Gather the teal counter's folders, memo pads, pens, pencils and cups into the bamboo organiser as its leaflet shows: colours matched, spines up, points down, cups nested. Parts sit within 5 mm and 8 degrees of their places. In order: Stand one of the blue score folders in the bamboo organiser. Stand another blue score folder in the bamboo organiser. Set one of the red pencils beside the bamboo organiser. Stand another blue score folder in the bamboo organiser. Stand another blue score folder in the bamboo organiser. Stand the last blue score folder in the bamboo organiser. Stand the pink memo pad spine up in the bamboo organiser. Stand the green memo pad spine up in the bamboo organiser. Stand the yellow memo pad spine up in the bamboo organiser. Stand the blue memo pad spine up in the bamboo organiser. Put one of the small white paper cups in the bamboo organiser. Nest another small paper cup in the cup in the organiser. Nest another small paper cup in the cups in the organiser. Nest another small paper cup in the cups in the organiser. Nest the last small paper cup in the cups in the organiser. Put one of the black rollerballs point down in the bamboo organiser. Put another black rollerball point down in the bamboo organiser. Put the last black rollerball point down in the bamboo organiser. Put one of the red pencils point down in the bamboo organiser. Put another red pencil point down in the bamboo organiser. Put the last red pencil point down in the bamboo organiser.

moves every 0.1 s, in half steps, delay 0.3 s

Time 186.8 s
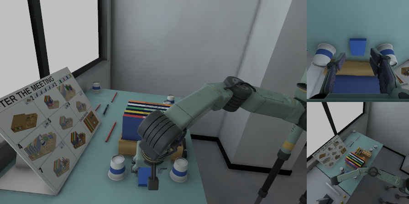C524 R510605356497588547400500494064e575550392

R500536500
R498526499
R500514500
hold
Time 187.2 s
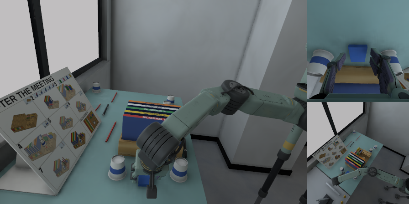C524 R510613356497588547400500494064e574553392

hold
R500500500498500499481
hold
R500500500500500500500
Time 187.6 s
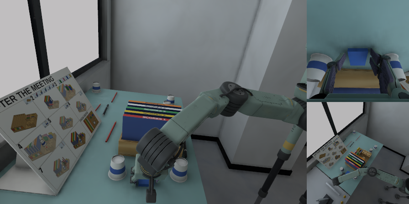C524 R510616356497588547400500494064e574555392

hold
hold
hold
hold
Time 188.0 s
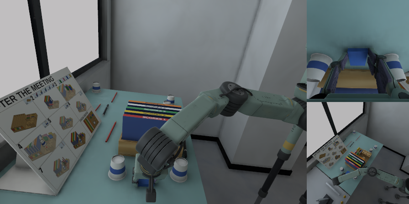C524 R510616356497588547400500494050e574555392

R500500500500500500494
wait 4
R500484500497500501500
R499466502492502502500
R500446504476508501500
R496434509460512500500
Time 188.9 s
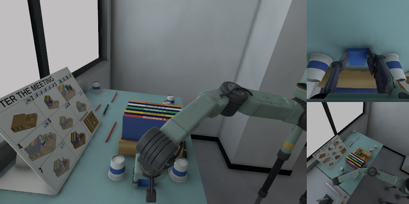C524 R510616356497588547400500494050e574555392

R491414513450514501500
R486402517445514500500
R483396522444512502500
R479396529446510503500
